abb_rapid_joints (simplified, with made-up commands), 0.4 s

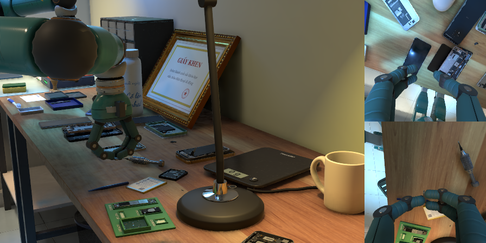R joints 77 84 -55 131 85 -84 56, 394 -260 49, 0 0 -100, 99 17 0, 0, tips 0 -10 129, 12 7 131, -12 7 131. L joints 92 84 -51 121 -81 96 -9, 436 260 156, 0 0 -100, 35 -94 0, 32, tips 0 25 145, 12 -24 146, -12 -24 147. Torso joints 381. Base. Camera 76 -1256 391, 42 87 -25, 90 -44 -2
T_ROB_R: MoveAbsJ [77.3,84.3,-55.2,130.6,84.6,-84.0,56.1], v10, fine, tool0;
T_ROB_R: g_MoveTo 0.0;
T_ROB_R: Set_thumb [0.0,-9.5,129.4];
T_ROB_R: Set_index [11.5,7.4,130.8];
T_ROB_R: Set_middle [-11.5,7.4,130.6];
T_ROB_L: MoveAbsJ [92.0,83.8,-50.8,121.0,-81.1,96.0,-8.7], v10, fine, tool0;
T_ROB_L: g_MoveTo 31.5;
T_ROB_L: Set_thumb [0.0,24.9,145.3];
T_ROB_L: Set_index [11.5,-23.8,146.4];
T_ROB_L: Set_middle [-11.5,-23.7,146.8];
Set_torso [380.7];
Set_base [0.0,0.0,0.0];

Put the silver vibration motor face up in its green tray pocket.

T_ROB_R: MoveAbsJ [68.0,101.9,-53.4,131.5,89.1,-72.1,50.3], v300, fine, tool0;
T_ROB_R: Set_thumb [0.0,-6.1,127.5];
T_ROB_R: Set_index [11.5,4.6,129.6];
T_ROB_R: Set_middle [-11.5,4.5,128.9];
T_ROB_L: g_MoveTo 31.7;
T_ROB_L: Set_thumb [0.0,25.0,145.3];
T_ROB_L: Set_index [11.5,-23.7,146.4];
T_ROB_L: Set_middle [-11.5,-23.5,146.7];
